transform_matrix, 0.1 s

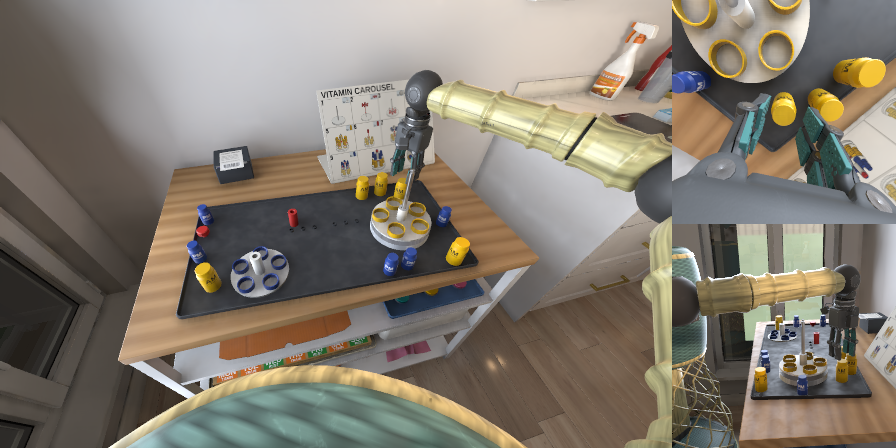R 832 16 911, -1 1 -100, 53 85 0, 46. Camera 128 23 1372, 67 20 -71, 29 -96 0
matrix: -0.846 0.534 -0.005 0.832 0.534 0.846 0.006 0.016 0.008 0.003 -1.000 0.911; gripper: 0.046

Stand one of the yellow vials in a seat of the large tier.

matrix: -0.846 0.534 -0.003 0.833 0.534 0.846 0.005 0.016 0.005 0.003 -1.000 0.907
